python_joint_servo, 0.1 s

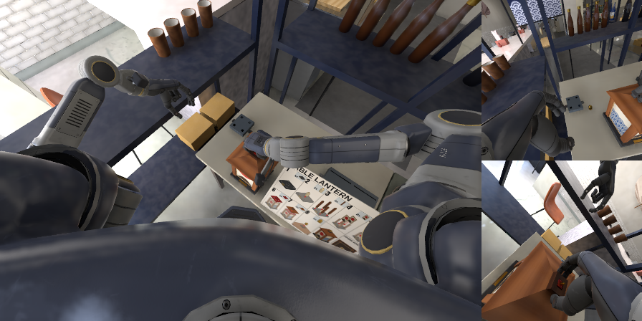R joints 34 76 -116 122 27 -57 47, 358 -13 259, 19 -11 -98, 52 85 0, 39, tips 15 20 124, 24 74 125, 7 73 125, -10 43 56, -22 42 51. L joints 81 65 -80 100 91 -68 -2, 453 260 349, -15 -36 -92, -93 38 0, 49, tips 15 -14 125, 24 -79 126, 6 -79 125, -10 -41 66, -21 -39 60. Torso joints 749. Base. Head 8 67. Camera 91 9 806, 38 5 -92, 14 -99 0
right.servo_j([0.586, 1.320, -2.023, 2.131, 0.470, -0.989, 0.821])
right.gripper.move(0.039)
right.move_thumb(0.015, 0.020, 0.124)
right.move_index(0.024, 0.074, 0.125)
right.move_middle(0.007, 0.073, 0.125)
right.move_ring(-0.010, 0.043, 0.056)
right.move_little(-0.022, 0.042, 0.051)
left.servo_j([1.408, 1.129, -1.400, 1.744, 1.591, -1.185, -0.038])
left.gripper.move(0.049)
left.move_thumb(0.015, -0.014, 0.125)
left.move_index(0.024, -0.079, 0.126)
left.move_middle(0.006, -0.079, 0.125)
left.move_ring(-0.010, -0.041, 0.066)
left.move_little(-0.021, -0.039, 0.060)
torso.move(0.749)
base.move(0.000, 0.000, 0.000)
head.move(0.137, 1.171)

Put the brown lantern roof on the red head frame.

right.servo_j([0.580, 1.347, -1.993, 2.152, 0.509, -1.007, 0.819])
right.gripper.move(0.055)
right.move_thumb(0.015, 0.010, 0.124)
right.move_index(0.024, 0.084, 0.125)
right.move_middle(0.007, 0.083, 0.125)
right.move_ring(-0.010, 0.041, 0.059)
right.move_little(-0.021, 0.041, 0.052)
left.servo_j([1.265, 1.100, -1.456, 1.682, 1.510, -1.107, -0.126])
left.gripper.move(0.050)
left.move_ring(-0.010, -0.041, 0.065)
left.move_little(-0.022, -0.039, 0.059)
base.move(0.000, 0.000, 0.001)
